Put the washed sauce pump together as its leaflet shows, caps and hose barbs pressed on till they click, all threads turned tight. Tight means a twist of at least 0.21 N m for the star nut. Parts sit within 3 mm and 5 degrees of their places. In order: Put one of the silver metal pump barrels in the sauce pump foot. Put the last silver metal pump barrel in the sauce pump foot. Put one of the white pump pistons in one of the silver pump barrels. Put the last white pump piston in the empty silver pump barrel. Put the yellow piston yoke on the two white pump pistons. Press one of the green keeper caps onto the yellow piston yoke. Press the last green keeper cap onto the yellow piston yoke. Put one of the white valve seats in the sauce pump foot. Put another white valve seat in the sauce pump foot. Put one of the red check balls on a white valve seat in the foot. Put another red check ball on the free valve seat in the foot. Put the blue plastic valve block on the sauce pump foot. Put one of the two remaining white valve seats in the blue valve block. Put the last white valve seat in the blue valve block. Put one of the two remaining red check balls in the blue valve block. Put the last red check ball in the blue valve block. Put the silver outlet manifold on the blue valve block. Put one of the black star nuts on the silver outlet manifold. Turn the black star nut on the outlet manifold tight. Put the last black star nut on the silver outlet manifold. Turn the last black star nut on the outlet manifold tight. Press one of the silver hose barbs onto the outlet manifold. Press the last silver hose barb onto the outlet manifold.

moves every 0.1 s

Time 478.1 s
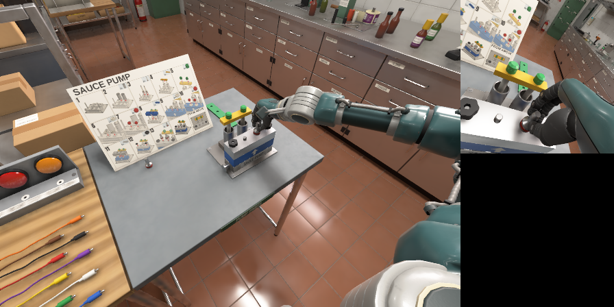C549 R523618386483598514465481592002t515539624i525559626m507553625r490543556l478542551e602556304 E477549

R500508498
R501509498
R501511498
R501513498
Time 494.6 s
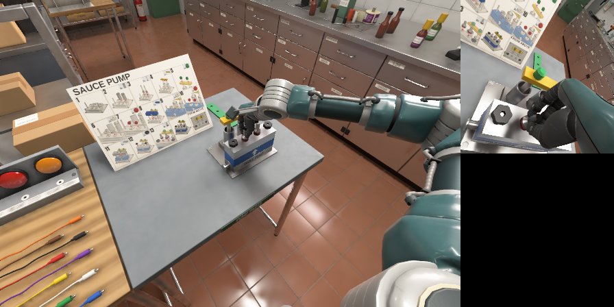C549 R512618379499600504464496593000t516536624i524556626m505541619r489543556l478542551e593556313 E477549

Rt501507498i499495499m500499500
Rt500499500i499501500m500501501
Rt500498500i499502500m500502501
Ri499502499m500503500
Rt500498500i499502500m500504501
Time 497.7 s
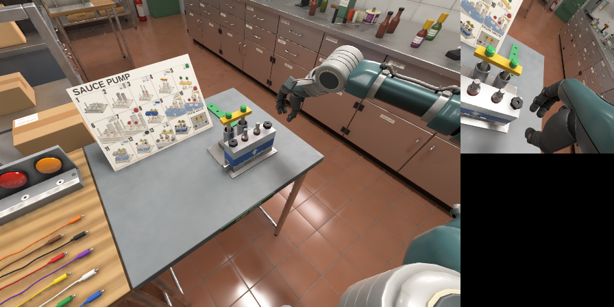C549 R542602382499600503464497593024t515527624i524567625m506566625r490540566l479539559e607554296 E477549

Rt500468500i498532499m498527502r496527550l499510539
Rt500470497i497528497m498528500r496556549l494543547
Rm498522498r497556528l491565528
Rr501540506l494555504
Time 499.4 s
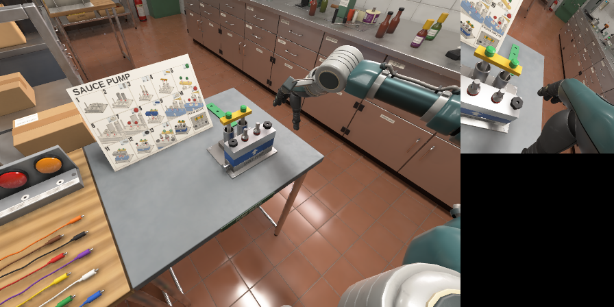C549 R542602382499600503464497593096t515488623i521606624m504606625r488607622l472605602e607554296 E477549

done
